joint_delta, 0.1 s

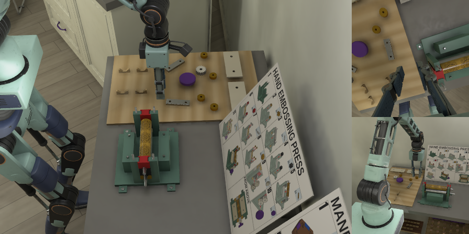R joints 7 29 -3 101 2 51 -8, 514 -78 155, -1 0 -100, -5 -100 0, 34. Torso joints 419. Base. Camera 575 -966 1046, -1 65 -76, 100 -2 -3

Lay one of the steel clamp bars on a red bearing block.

R462558501472504470557500 B500500500
